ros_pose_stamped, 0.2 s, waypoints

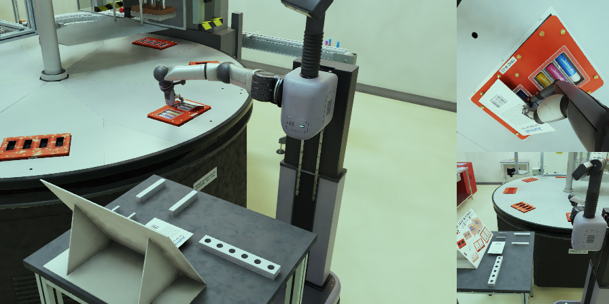R -89 -663 969, -90 7 -43, 42 -8 -90, 0, tips 12 32 104, 21 42 105, 5 43 105, -8 36 49. Base. Camera 1545 567 1791, -76 -45 -47, -52 85 3
pose: {position: {x: -0.0886, y: -0.6628, z: 0.9687}, orientation: {x: -0.635, y: -0.559, z: 0.371, w: 0.384}}
gripper: {position: 0.0000}
thumb: {thumb_x: 0.0124, thumb_y: 0.0324, thumb_z: 0.1041}
index: {index_x: 0.0205, index_y: 0.0417, index_z: 0.1055}
middle: {middle_x: 0.0048, middle_y: 0.0430, middle_z: 0.1049}
ring: {ring_x: -0.0083, ring_y: 0.0356, ring_z: 0.0490}
base: {forward: 0.0000, left: 0.0000, turn_left: 0.000}

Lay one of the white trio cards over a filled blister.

pose: {position: {x: -0.0918, y: -0.6627, z: 0.9711}, orientation: {x: -0.637, y: -0.573, z: 0.360, w: 0.369}}
thumb: {thumb_x: 0.0125, thumb_y: 0.0360, thumb_z: 0.1031}
index: {index_x: 0.0198, index_y: 0.0393, index_z: 0.1046}
middle: {middle_x: 0.0048, middle_y: 0.0420, middle_z: 0.1044}
ring: {ring_x: -0.0083, ring_y: 0.0356, ring_z: 0.0489}
base: {forward: -0.0001, left: -0.0001, turn_left: 0.000}
